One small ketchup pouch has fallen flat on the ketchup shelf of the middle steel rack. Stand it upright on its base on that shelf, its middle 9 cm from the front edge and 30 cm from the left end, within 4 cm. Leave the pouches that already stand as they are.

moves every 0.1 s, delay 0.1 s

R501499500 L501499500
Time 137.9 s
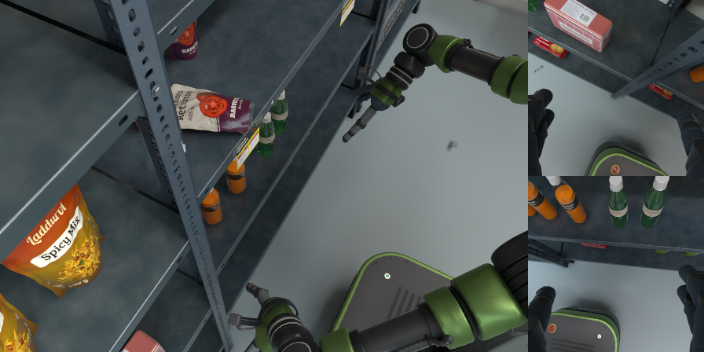C557 R549713434451586512530504595126t500425646i512574647m488574647e627631380 L483713303453586519515487598126t500575645i512426647m488426647e581630298

R499493497
R496483493500500501500
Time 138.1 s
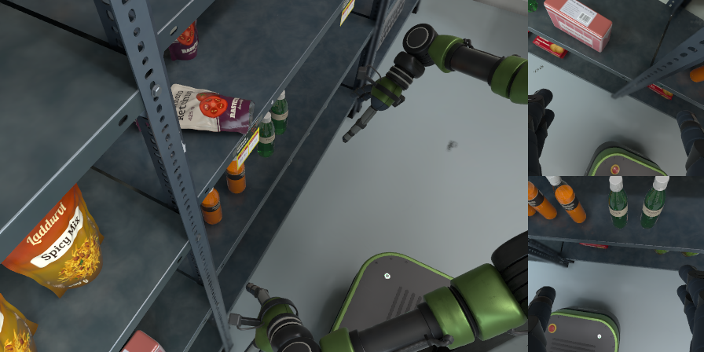C557 R549713434451586512530504595126t500425646i512574647m488574647e627631380 L483713303453586519515487598126t500575645i512426647m488426647e581630298

R489468487501500502500
R482454481501499503500 L500500499
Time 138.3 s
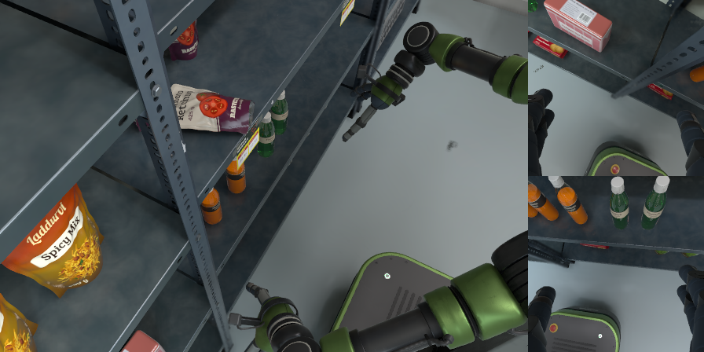C557 R548711433451586512530504595126t500425646i512574647m488574647e627631379 L483713303453586519515487598126t500575645i512426647m488426647e581630298

R475445475502499503500
R470441472502499503500
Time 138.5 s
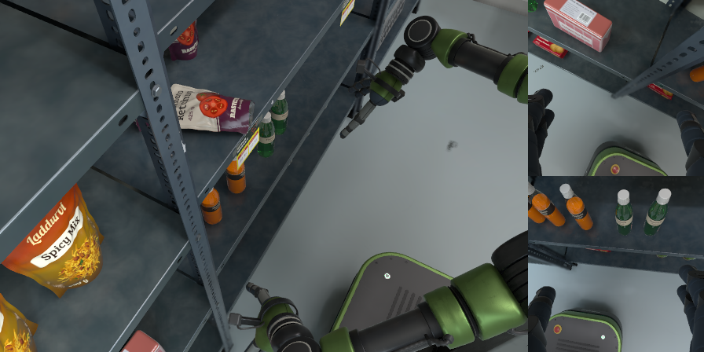C557 R545703430450585512530503595126t500425646i512574647m488574647e630630377 L483713303453586519515487598126t500575645i512426647m488426647e581630298

R465443471502499504500
R460445471501499504500
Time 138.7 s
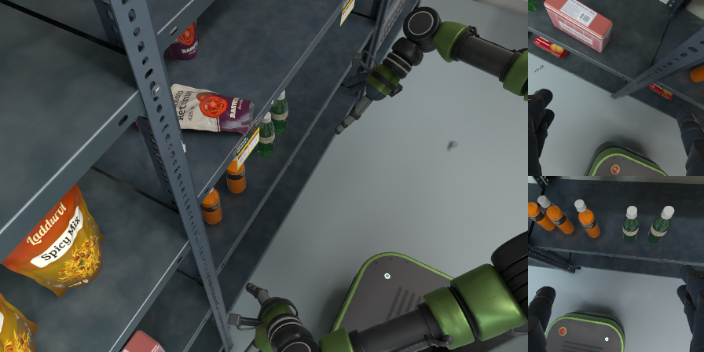C557 R540693425449585514529502596126t500425646i512574647m488574647e633630376 L483713303453586519515487598126t500575645i512426647m488426647e581630298

R456450470501499505500
R452453470501498505500
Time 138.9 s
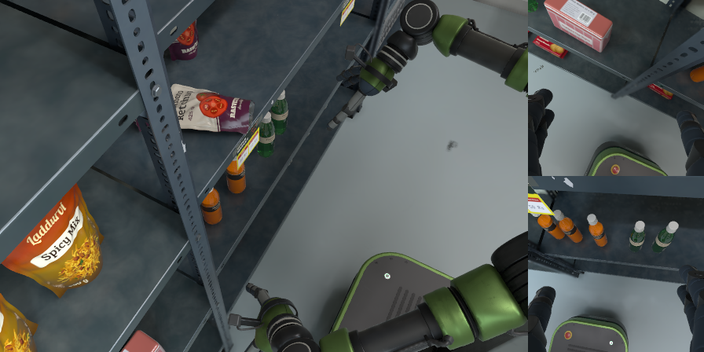C557 R533685421447583514529502596126t500425646i512574647m488574647e635629377 L483713303453586519515487598126t500575645i512426647m488426647e581630298

R449457471501498505500
R445460472501498504500
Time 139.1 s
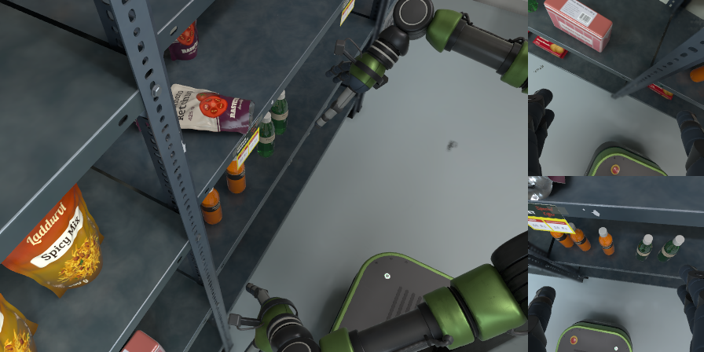C557 R525677416445582514528502596126t500425646i512574647m488574647e635630380 L483713303453586519515487598126t500575645i512426647m488426647e581630298

R442464473501499504500
R439468474502499505500
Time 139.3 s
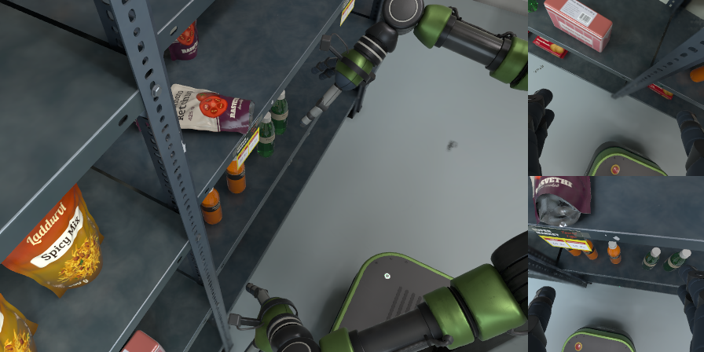C557 R516671412443581515527502596126t500425646i512574647m488574647e632631384 L483713303453586519515487598126t500575645i512426647m488426647e581630298

R436472477502499505500
R434477480502498505500
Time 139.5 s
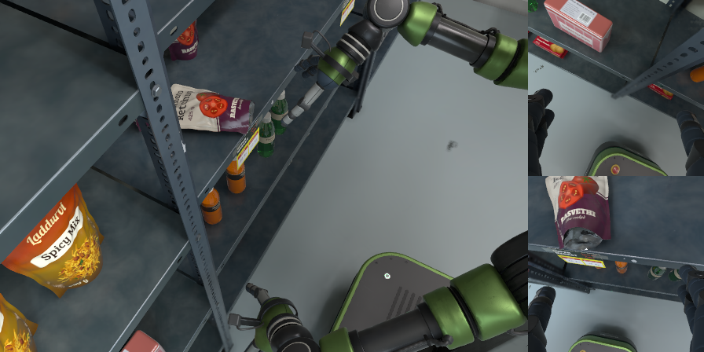C557 R506666408441579515527501596126t500425646i512574647m488574647e626631387 L483713303453586519515487598126t500575645i512426647m488426647e581630298

R432481484502498505500
R430486489502498505500
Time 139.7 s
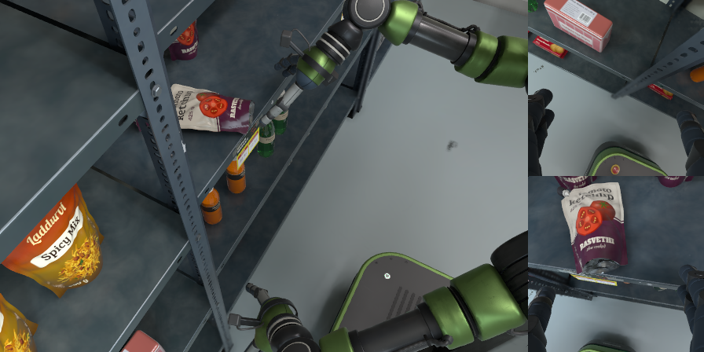C557 R495663405439578516526500597126t500425646i512574647m488574647e618632390 L483713303453586519515487598126t500575645i512426647m488426647e581630298

R436491494502498505500
R447495500
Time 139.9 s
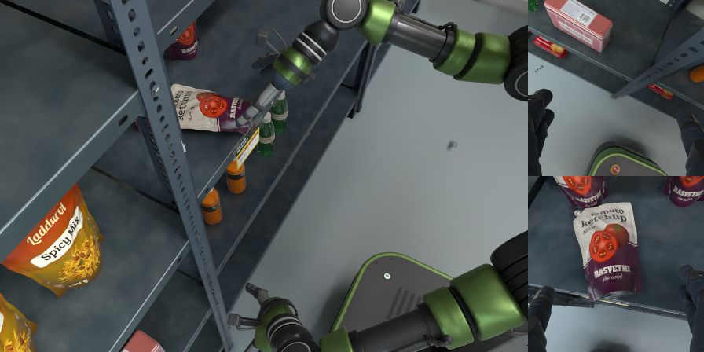C557 R483660403437576516525500597126t500425646i512574647m488574647e609631392 L483713303453586519515487598126t500575645i512426647m488426647e581630298

R465498502
R482499502500500501500 L502499500
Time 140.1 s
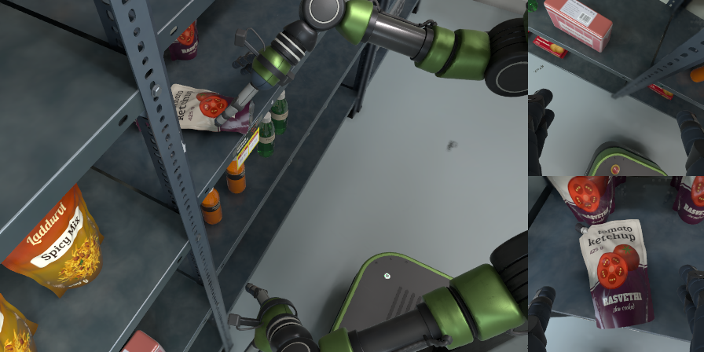C557 R475660403435575516524500597126t500425646i512574647m488574647e601630394 L483713303453586519515487598126t500575645i512426647m488426647e581630298

hold
hold
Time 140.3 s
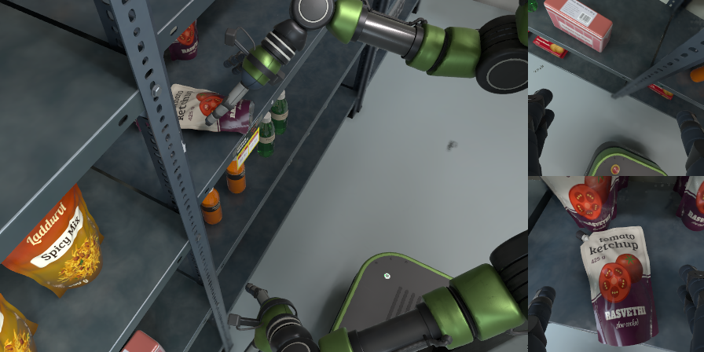C557 R471660404435574516524500597126t500425646i512574647m488574647e597629394 L483713303453586519515487598126t500575645i512426647m488426647e581630298

hold
hold
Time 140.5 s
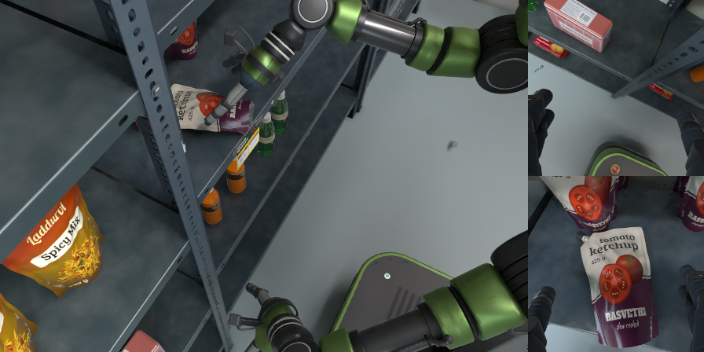C557 R471660404435574516524500597126t500425646i512574647m488574647e596629394 L483713303453586519515487598126t500575645i512426647m488426647e581630298

hold
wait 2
R502499500
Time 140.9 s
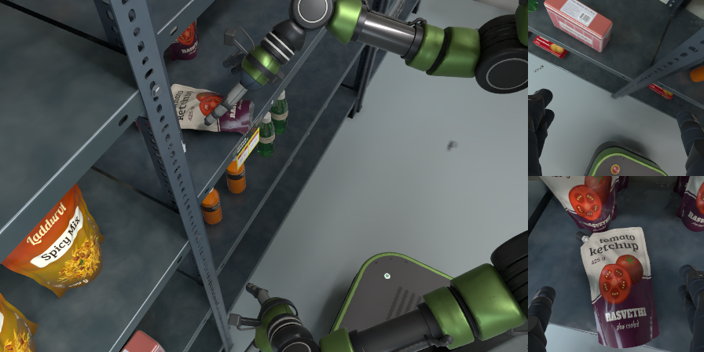C557 R471660404435574516524500597126t500425646i512574647m488574647e596629394 L483713303453586519515487598126t500575645i512426647m488426647e581630298

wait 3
R495507503499498497500
R488515506498497494500t500504500i500496500m500496500
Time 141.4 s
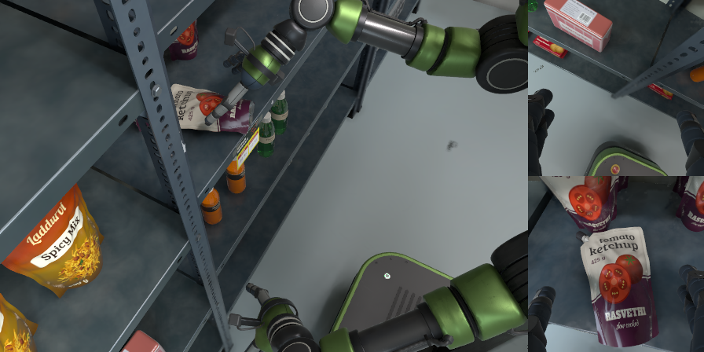C557 R472660404435574516524500597126t500425646i512574647m488574647e596629394 L483713303453586519515487598126t500575645i512426647m488426647e581630298

R481525508498495491500t500510500i500491500m500491500
R479532508498494489500t500504501i500497501m500497501
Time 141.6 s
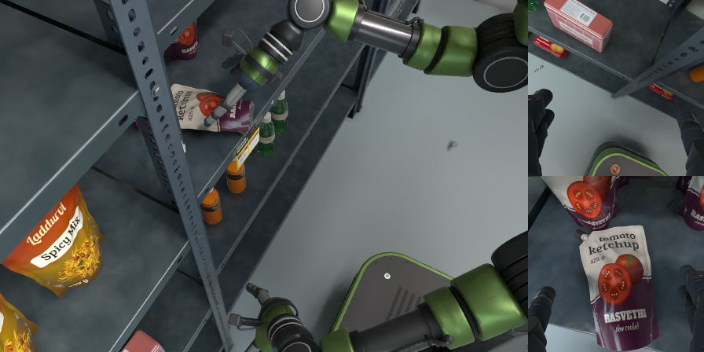C557 R470662404437576515523500597126t500426646i512573647m488573647e594628395 L483713303453586519515487598126t500575645i512426647m488426647e581630298

R483532507498495491500t500501500i500499500m500499500
R488528505t500503499i500497499m500497499
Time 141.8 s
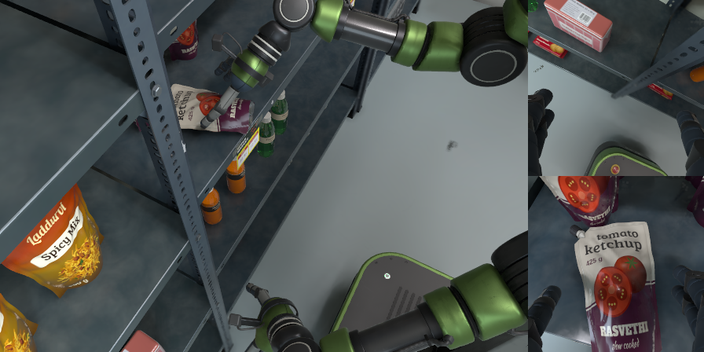C557 R467667406441580512520500598118t500432646i512567647m488567647e587626397 L483713303453586519515487598126t500575645i512426647m488426647e581630298

R493521502499498497500t500503499i500497499m500497499
R497515501t500503499i500497499m500497499
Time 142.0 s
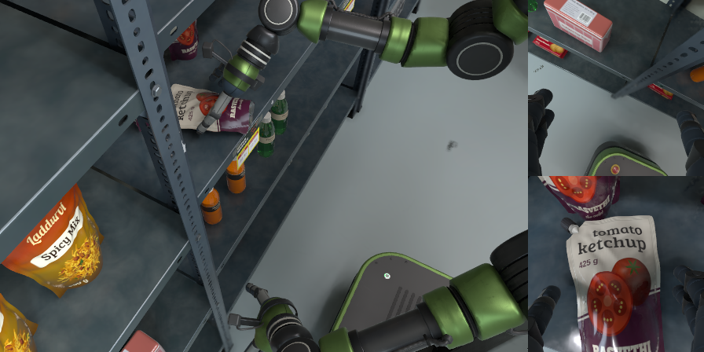C557 R464672407444582510518500598119t500431646i512568647m488568647e583624398 L483714303453586519515487598126t500575645i512426647m488426647e581630298

R499508500t500502500i500499500m500499500
Rt500508501i500494501m500494501
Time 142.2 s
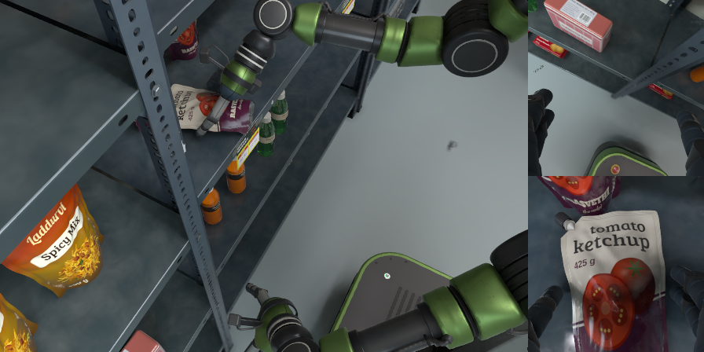C557 R463675407445583509517500599114t500434645i512565647m488565647e581623399 L483713303453586519515487598126t500575645i512426647m488426647e581630298

R500501500t500503501i500498501m500498501
Rt500506501i500495501m500495501
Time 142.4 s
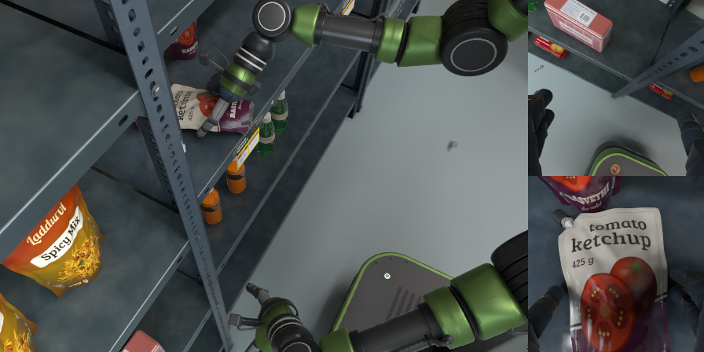C557 R463676407445583509517500599111t500436646i512564647m488564647e580623399 L483713303453586519515487598126t500575645i512426647m488426647e581630298

Rt500505499i500495499m500495499
Rt500510499i500490499m500490499
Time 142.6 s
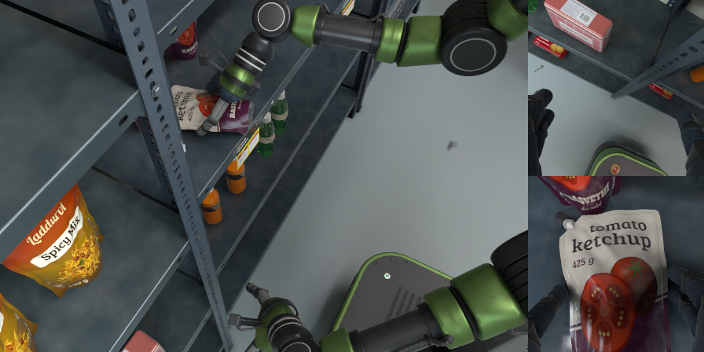C557 R463676407445583509517500599106t500439646i512562647m488562647e580622399 L483713303453586519515487598126t500575645i512426647m488426647e581630298

Rt500510499i500490499m500490499
Rt500512500i500488500m500488500
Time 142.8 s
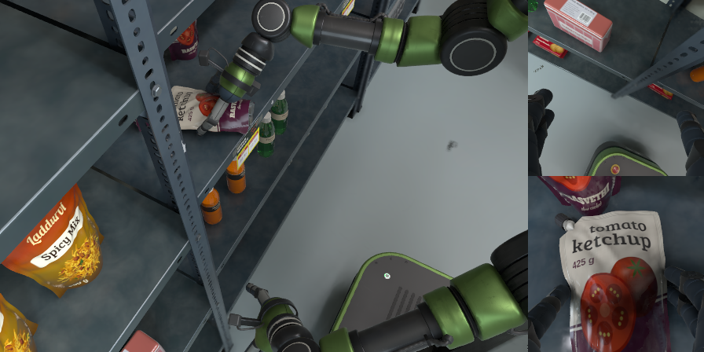C557 R463676407445583509517500599098t500443646i512558647m488557647e580622399 L483713303453586519515487598126t500575645i512426647m488426647e581630298

Rt500513500i500487500m500487500
Rt500513500i500487500m500487500
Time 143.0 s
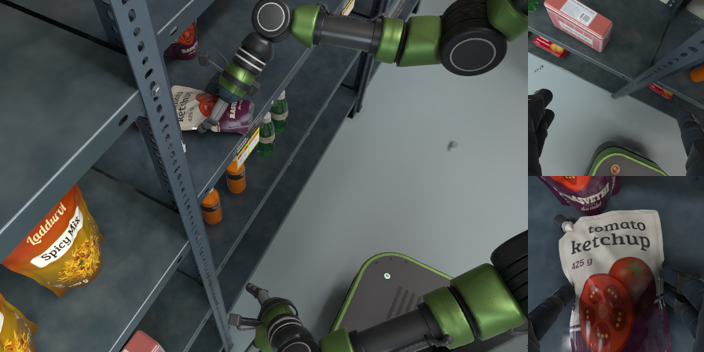C557 R463676407445583509517500599089t500447645i512554646m488552646e580622399 L483713303453586519515487598126t500575645i512426647m488426647e581630298

Rt500499500i500494500m500488500
Ri500501500m500488500
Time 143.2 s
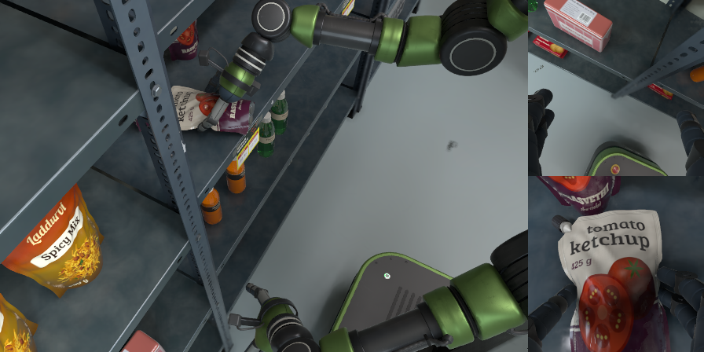C557 R463676407445583509517500599079t500452645i512550646m488547646e580622399 L483713303453586519515487598126t500575645i512426647m488426647e581630298

Rm500488500
Rt500504500i500497500m500499500
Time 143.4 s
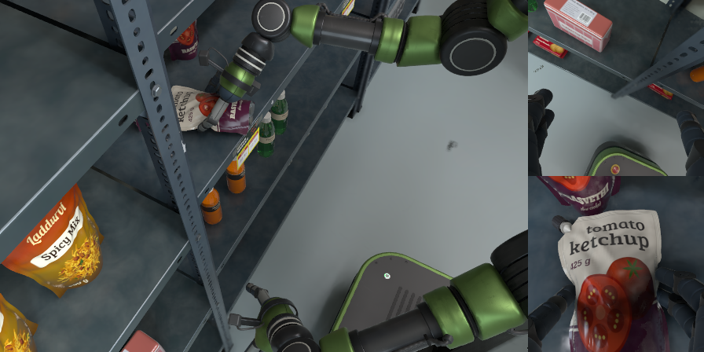C557 R463676407445583509517500599081t500448645i512550646m488544647e580622399 L483713303453586519515487598126t500575645i512426647m488426647e581630298

Rt500510501i500492501m500497500
Rt500515500i500488500m500494499
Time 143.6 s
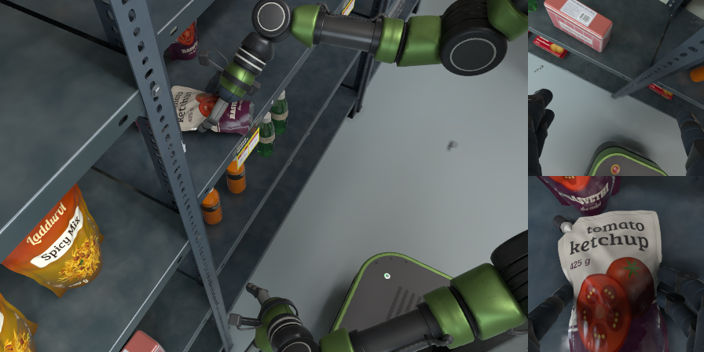C557 R463676407445583509517500599083t500447645i512552646m488542647e580622399 L483713303453586519515487598126t500575645i512426647m488426647e581630298

Rt500516499i500487500m500491499
Rt500514499i500488500
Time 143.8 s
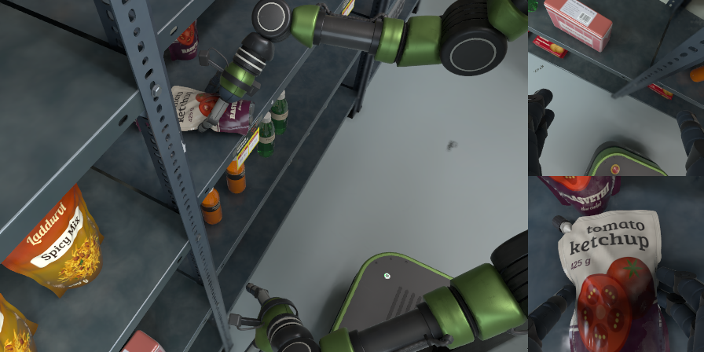C557 R463676407445583509517500599077t500452646i512549647m488543647e580623399 L483713303453586519515487598126t500575645i512426647m488426647e581630298

Rt500513499i500487500m500489500
Rt500512499i500487499m500489499
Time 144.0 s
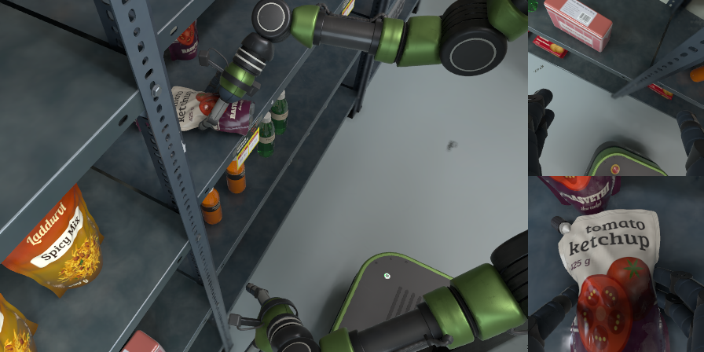C557 R463676407445583509517500599068t500457645i512545647m488540646e580623399 L483713303453586519515487598126t500575645i512426647m488426647e581630298

Rt500512499i500488499m500488499
Rt500512499i500488499m500489499
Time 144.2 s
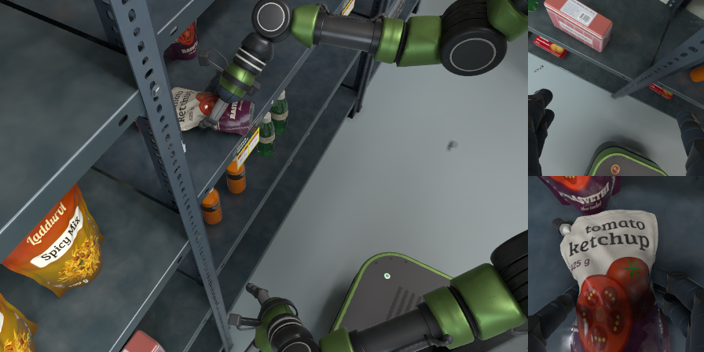C557 R463676407445583509517500599061t500461645i512540647m488536646e580622399 L483713303453586519515487598126t500575645i512426647m488426647e581630298

Rt500512498i500489499m500489499
Rt500512498i500489499m500489499
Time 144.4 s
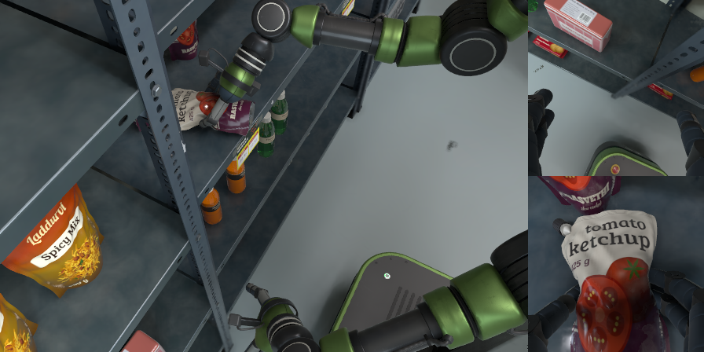C557 R463676407445583509517500599058t500462645i512539647m488535646e580622399 L483713303453586519515487598126t500575645i512426647m488426647e581630298

Rt500512498i500489499m500489499
Rt500512498m500489498
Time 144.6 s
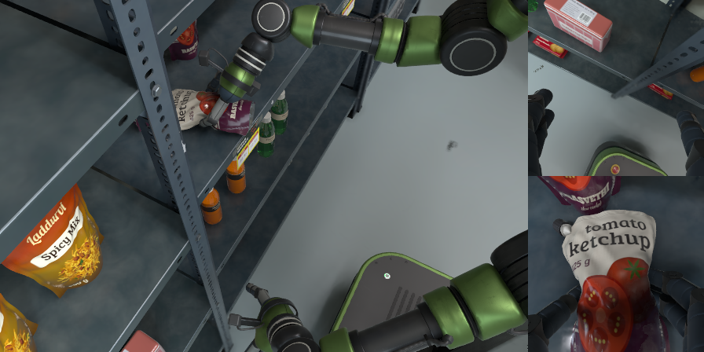C557 R463676407445583509517500599054t500464645i512537647m488534646e580622399 L483713303453586519515487598126t500575645i512426647m488426647e581630298

R502493500500501502500i500490498m500488498
R502486501501501505500t500512498i500490498
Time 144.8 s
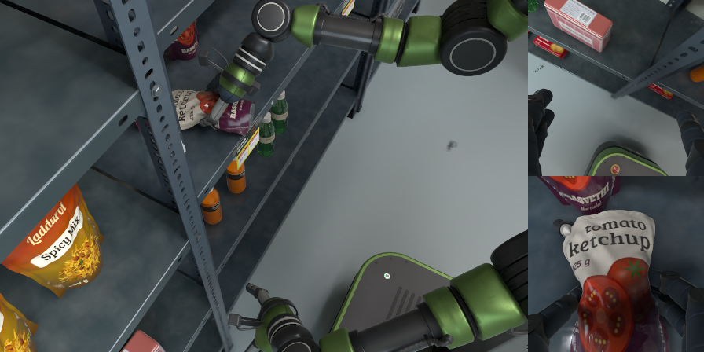C557 R463676407445583509517500599051t500465645i512535647m488533646e580622399 L483713303453586519515487598126t500575645i512426647m488426647e581630298

R502477502503502511500
R503470504504502516500m500489498
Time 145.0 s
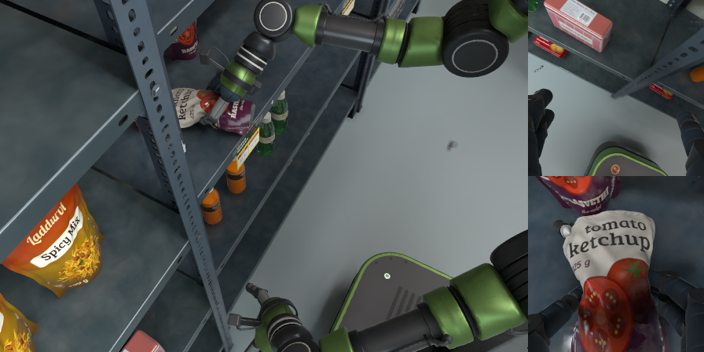C557 R463675407443582510517500598049t500466645i512534646m488531646e581623399 L483713303453586519515487598126t500575645i512426647m488426647e581630298

R505467506505502520500t500511498i500491499
R506468509505503522500t500511498i500491499m500489498
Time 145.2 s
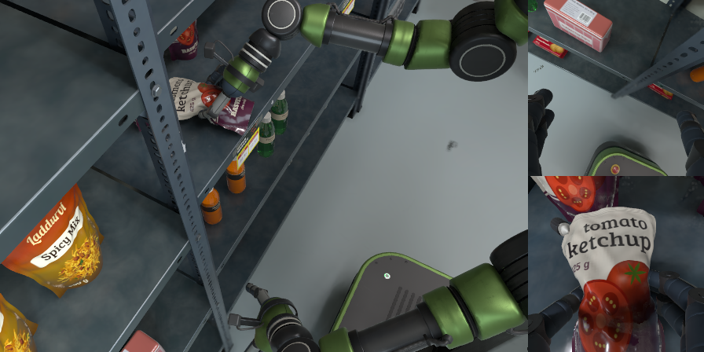C557 R463670408436576513518499598048t500467645i512533646m488531646e585625398 L483713303453586519515487598126t500575645i512426647m488426647e581630298

R506471511506503523500i500491499
R506475514506503523500t500512498i500491499m500489498
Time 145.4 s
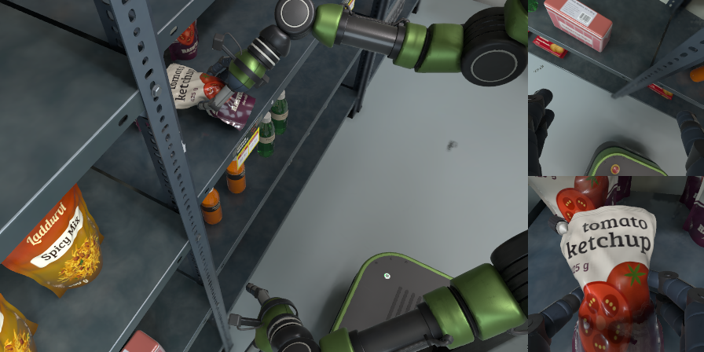C557 R463665409427567516520499598047t500467645i512532646m488530646e590627397 L483713303453586519515487598126t500575645i512426647m488426647e581630298

R506478516506503524500
R506481517506503524500i500491499m500489498
